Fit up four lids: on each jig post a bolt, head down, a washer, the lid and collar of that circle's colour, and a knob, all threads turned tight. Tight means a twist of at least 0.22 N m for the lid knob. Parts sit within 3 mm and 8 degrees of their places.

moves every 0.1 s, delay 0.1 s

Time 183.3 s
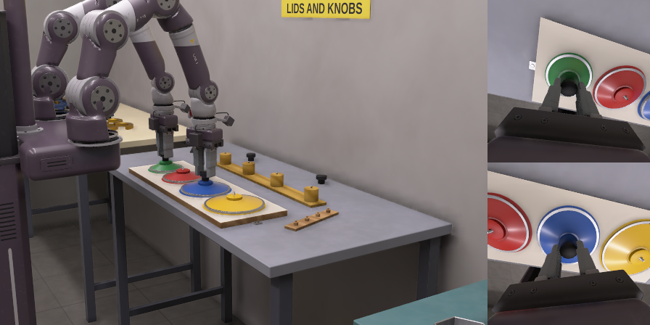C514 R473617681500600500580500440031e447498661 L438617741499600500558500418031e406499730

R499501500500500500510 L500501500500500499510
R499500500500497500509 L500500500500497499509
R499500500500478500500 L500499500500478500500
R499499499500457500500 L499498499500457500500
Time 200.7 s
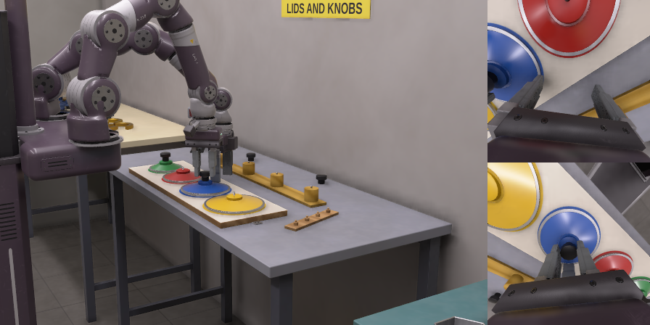C514 R473617681500600500402500517045e447497661 L483626710499600496530504595094e431523713

hold
R499499501
R499493501 L499493500
R498486500500500500503 L499485500500500500460
R498484499 L499475500500500500460
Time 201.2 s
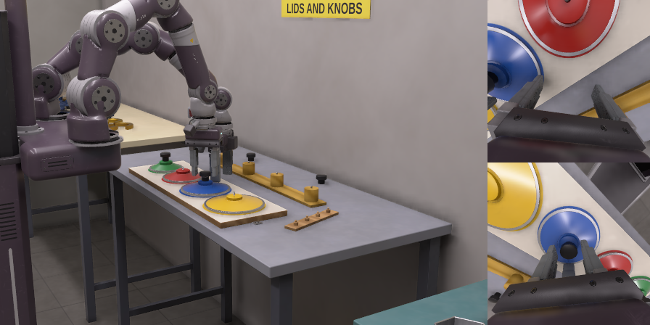C514 R473616682500600500402500517046e446497661 L483625710499600496530504595094e431523713

R499486500 L498466500500500500470
R499489500 L498467500
R499491500 L499473500
R499494500 L499483501
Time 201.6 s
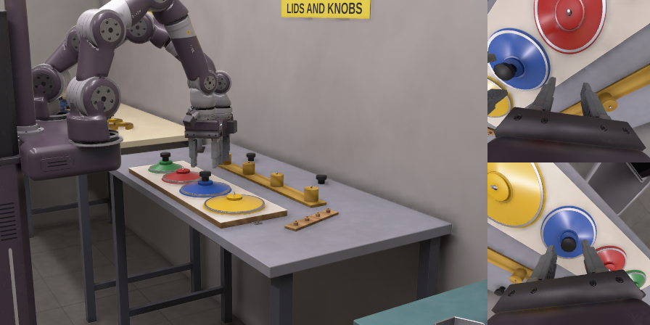C514 R473610681500600500402500517049e443493658 L483613710499600496530504595049e427515713

hold
L499499500
hold
hold
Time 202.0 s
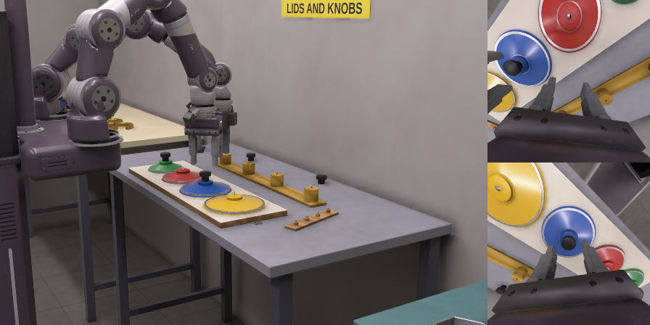C514 R473609681500600500402500517049e443492658 L483609710499600496530504595049e426513713

hold
hold
R498499501
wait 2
L498499500
hold
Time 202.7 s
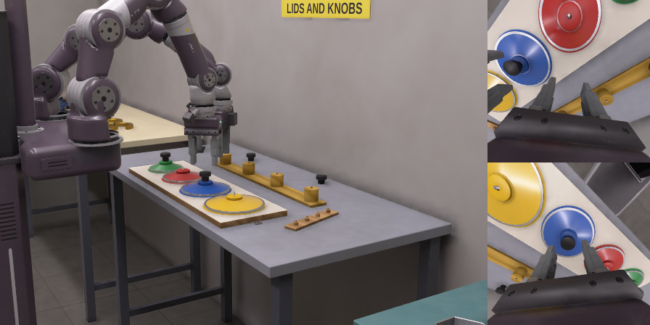C514 R473609682500600500402500517049e442492658 L483609710499600496530504595049e426513713

B502499500
B512497500
R500500500 L500500501 B526493500
B539489500
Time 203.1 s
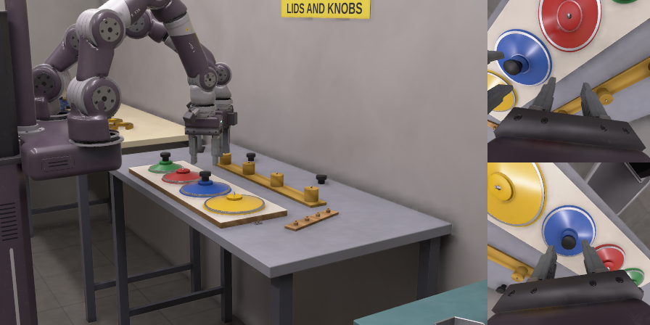C514 R474608682501600500402500517049e445492659 L484608710499600496530504595049e428513713

B548486501
B552486501
B551486500
B544488500
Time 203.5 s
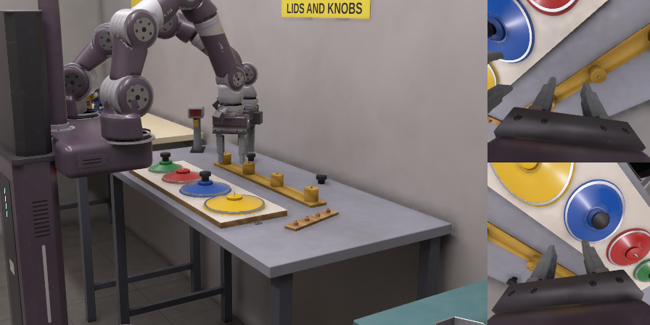C514 R495609688500600500401500517049e464492665 L505609717499600496530504595049e448513719

B534491501
B519495500
hold
hold
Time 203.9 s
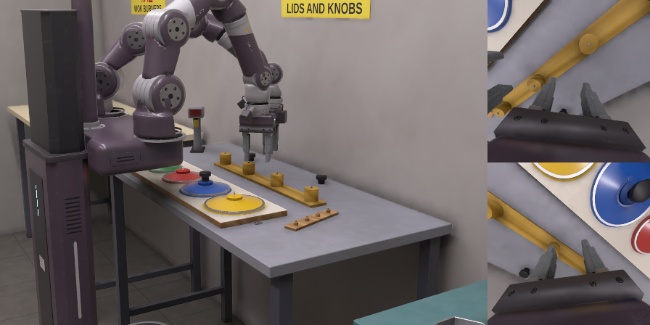C514 R510609693500600500401500517049e479492669 L520609722498600496530504595049e462512724

hold
hold
hold
hold
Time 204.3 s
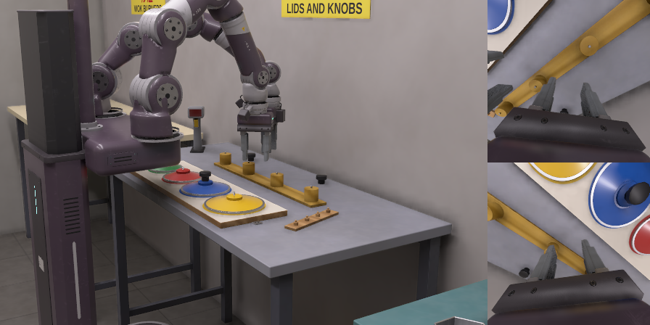C514 R509609693500600500401500517049e479492669 L519608721499600496530504595049e462513724

hold
hold
hold
hold
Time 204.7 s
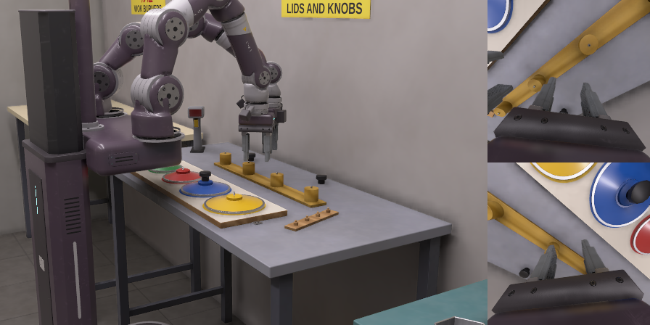C514 R509609693500600500401500517049e479492669 L519609722499600496530504595049e462513724

R507499500500501500500 L496499510500497500500
R515499500500502500500 L492499522500493500500
R524499501500504500500 L489499535501490500500
R531499502500505499500 L487499545501487500500
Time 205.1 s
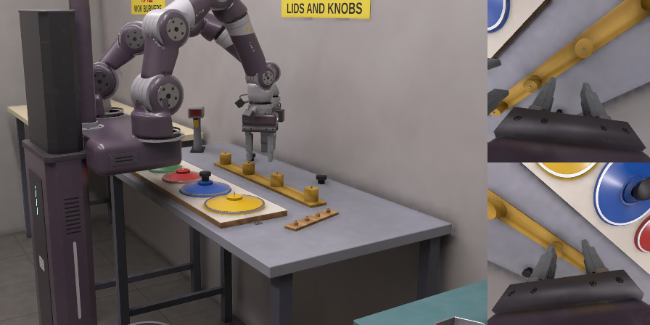C514 R513609693500600500402500519049e481493669 L518609726499600496525504597049e461512726

R534499504500505499500 L486499550501484500500
R536499506500505500500 L486499551501483501500
R537499508500506500500 L487499551501482501500
R536499511500506499500 L488499550501482500500
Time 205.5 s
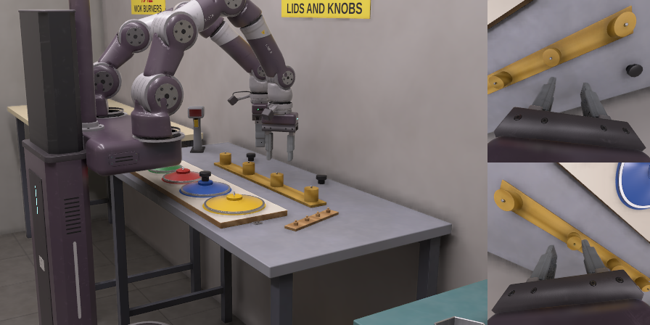C514 R528609695499600500404499526049e490498670 L512609747499600497503503600049e458510737

R535499514499506499500 L489499547502482500500
R533499516500506499500 L491499544502482500500
R531500519500507499500 L493500542501482500500
R530503521500506499500 L493503539501482500500
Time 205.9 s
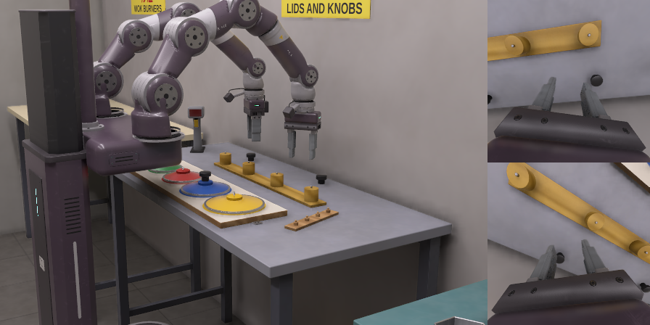C514 R544609701499600500406499535049e498505674 L508609768500600498475502597049e455510748

R527514522500505499500 L495513534502483500500
R522524521500505499500 L497523528501486500500
R513524514 L499523517501491500500
R505519506501501499500 L499518507501496500500
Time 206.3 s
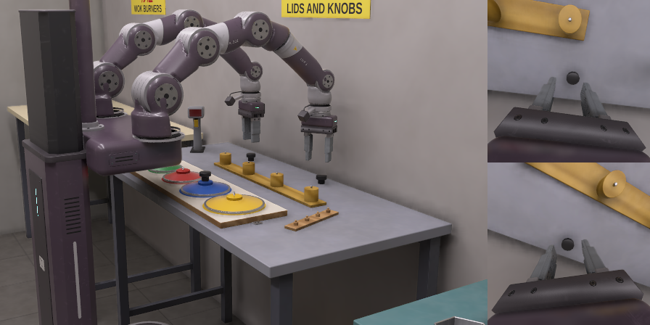C514 R555615710499600499410500543049e506519680 L506614783500600499452501588049e456517757

R500511501 L499510500
R499505499 L499504499
R499501500 L499501499
R499500500
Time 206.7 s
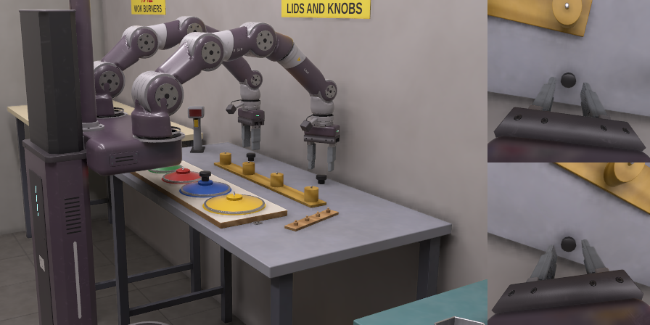C514 R557621711500600500410500544049e508523681 L506620785500600500449500586049e457520758

hold
hold
hold
hold
R499506499 L499506499
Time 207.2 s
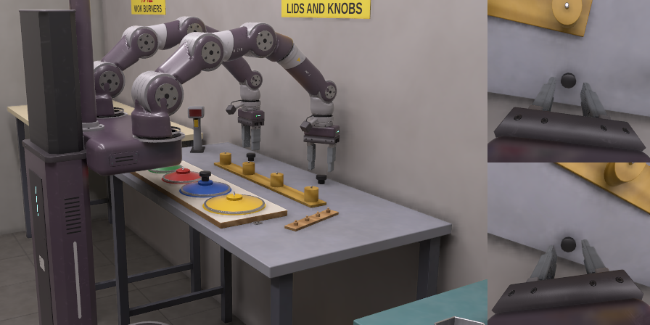C514 R557621712500600500410500544049e508524681 L506620785500600500449500586049e457521758

R500512499500501499500 L499513498
R500514499 L500515499
R499512499500500500500 L500512500
R499508499 L499508499
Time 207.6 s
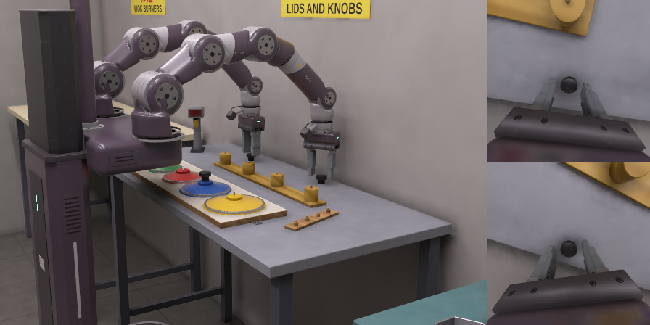C514 R557626711500600499411501545049e509526682 L506626785499600500449500586049e458524759

R499503500 L499503499
L499501499
L499500500
hold
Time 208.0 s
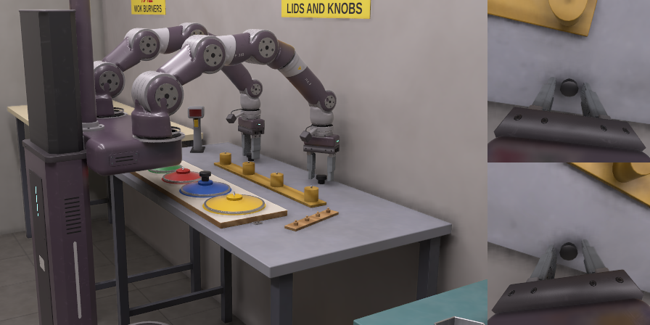C514 R557628711500600500410500544049e509528682 L506628785500600500449500586049e459525759

R500500499500500500475 L499499500500499500475
hold
R499499499 L499499499500500500500
hold
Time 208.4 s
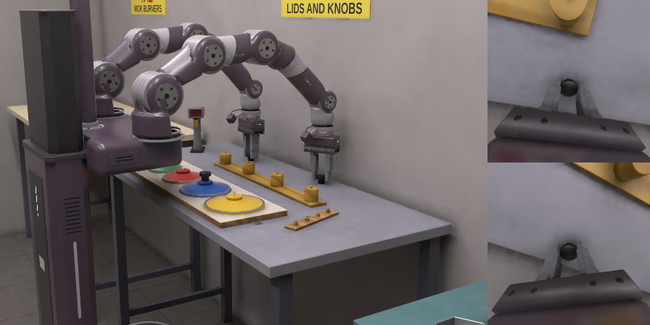C514 R557628711500600500410500544031e510528682 L506628785500600500448500586031e459525759

R499498500
R499496500 L499497500500500500490
R499493500500500500490 L499493500
R499483499 L499482500
R499471499 L500471499
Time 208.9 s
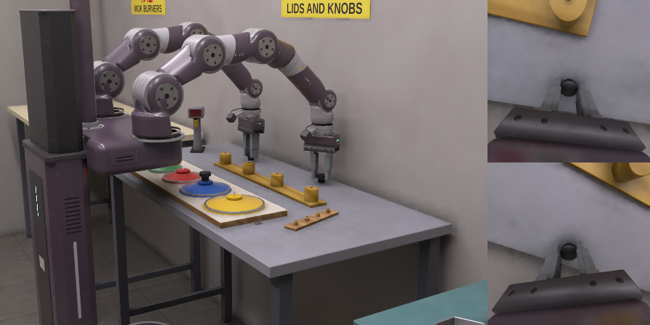C514 R557627711500600500410500544031e509527682 L506627785499600500448500586031e459525759

R499461499 L499463499
R498459500 L499460499
R499466500 L499467500
R499478499 L499478500
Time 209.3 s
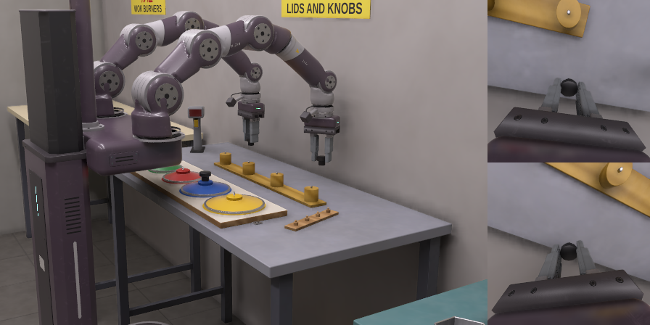C514 R557612711501600500410501544031e506518680 L506612785500600500448500586031e455515757

R500488500 L500489500
R499496500
hold
hold
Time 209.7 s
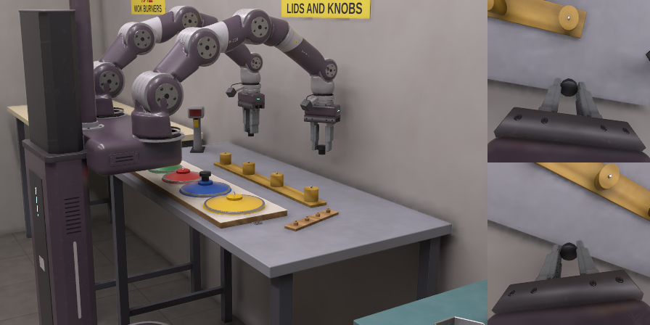C514 R557606711500600500410500544031e505515679 L506606785499600500448500586031e454513756

B499500500
B491498500
B478493500
B464489501
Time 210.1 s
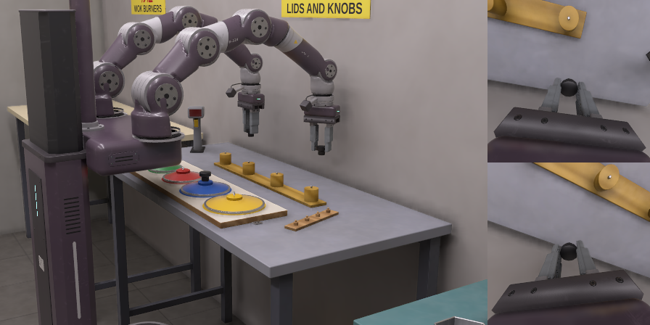C514 R556607711500600499410500544031e504515678 L505607784499600499448500586031e453513755

B453487501
B449486501
B452486501
B460488501
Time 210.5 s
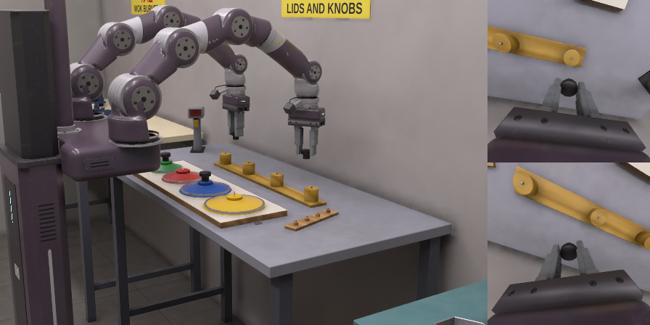C514 R542606696500600500410500544031e490514664 L491606769500600500448500585031e439512740

L502502502 B472492500
B488497500
hold
hold
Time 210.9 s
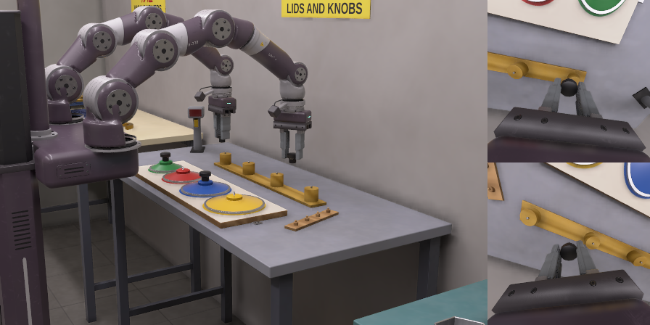C514 R534606686500600500410500544031e482515654 L482606759500600500448500585031e431513731

hold
hold
hold
hold
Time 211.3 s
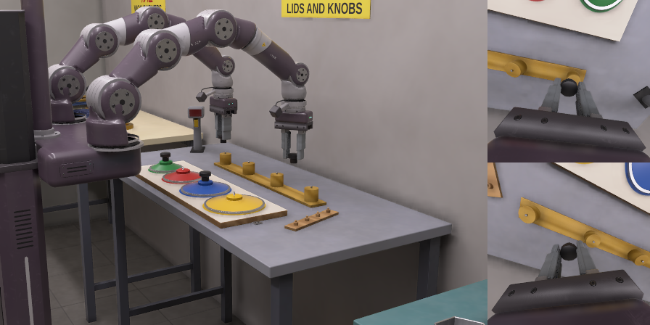C514 R534606687500600499410500544031e482515655 L483606760499600500448500585031e431512731

R500500500
hold
hold
R492498492500496500500 L494498491500496500500
